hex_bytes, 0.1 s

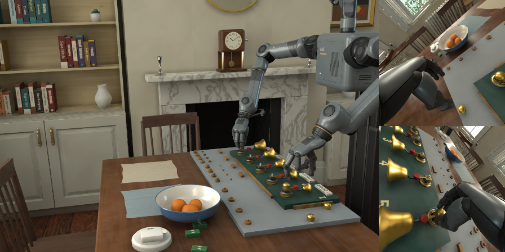R 250 566 1845, 0 100 1, -51 1 -86, 18, tips 17 29 123, 25 63 124, 6 64 124, -14 43 56. L 358 472 1195, 0 100 0, 98 0 18, 63, tips 17 -7 124, 27 -86 125, 6 -87 125, -13 -40 67. Base. Camera 654, -1 24 97, 100 3 0

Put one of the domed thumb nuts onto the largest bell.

8048067FF805808A7EF7F800800800800800800800800800800800800800800800800800800582800800800800800800800800800800800800800800800
